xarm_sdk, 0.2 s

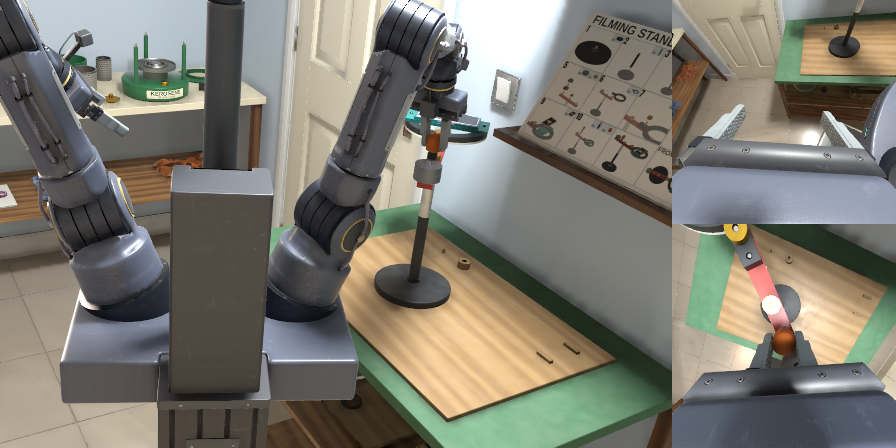R 344 -449 1176, 16 -14 -98, -65 -76 0, 30. L 371 205 1193, 46 -61 -64, -87 -45 -20, 110. Base. Camera -1135 33 1717, 88 -18 -44, -15 -98 10
right.set_servo_cartesian([344.2, -449.3, 1175.8, 179.9, -12.5, -40.6])
right.set_gripper_position(235)
left.set_servo_cartesian([370.7, 204.6, 1193.3, -162.5, -47.5, -76.1])
left.set_gripper_position(850)
base.move(0.0, 0.0, 0.0)

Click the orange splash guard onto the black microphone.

right.set_servo_cartesian([344.9, -449.5, 1172.4, 179.9, -12.5, -40.6])
right.set_gripper_position(2)
left.set_servo_cartesian([370.8, 204.6, 1193.3, -162.4, -47.6, -76.1])
